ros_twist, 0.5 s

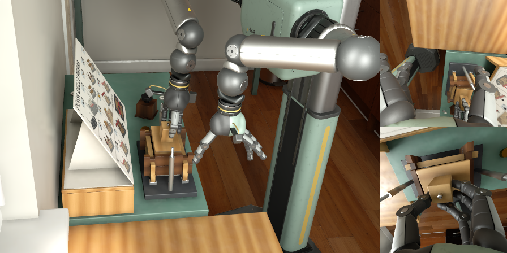R 451 46 160, 10 -2 -99, -36 -93 -2, 35, tips 0 -27 145, 23 22 146, 0 25 146, -23 -8 140. L 413 309 223, 0 0 -100, 96 -27 0, 126, tips 0 76 145, 23 -102 129, 0 -74 147, -23 -102 129. Base. Camera 1033 1304 1078, -38 -74 -55, -91 42 6

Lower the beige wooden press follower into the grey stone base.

right_twist: {linear: {x: 0.001, y: -0.001, z: -0.011}, angular: {x: 0.00, y: 0.00, z: 0.00}}
right_gripper: {position: 0.019}
right_thumb: {thumb_x: 0.000, thumb_y: 0.000, thumb_z: 0.000}
right_index: {index_x: 0.000, index_y: 0.000, index_z: 0.000}
right_middle: {middle_x: 0.000, middle_y: 0.000, middle_z: 0.000}
right_ring: {ring_x: 0.000, ring_y: 0.000, ring_z: 0.000}
left_twist: {linear: {x: 0.000, y: 0.000, z: 0.000}, angular: {x: 0.00, y: 0.00, z: 0.00}}
left_gripper: {position: 0.126}
left_thumb: {thumb_x: 0.000, thumb_y: 0.000, thumb_z: 0.000}
left_index: {index_x: 0.000, index_y: 0.000, index_z: 0.000}
left_middle: {middle_x: 0.000, middle_y: 0.000, middle_z: 0.000}
left_ring: {ring_x: 0.000, ring_y: 0.000, ring_z: 0.000}
cmd_vel: {linear: {x: 0.000, y: 0.000}, angular: {z: 0.000}}
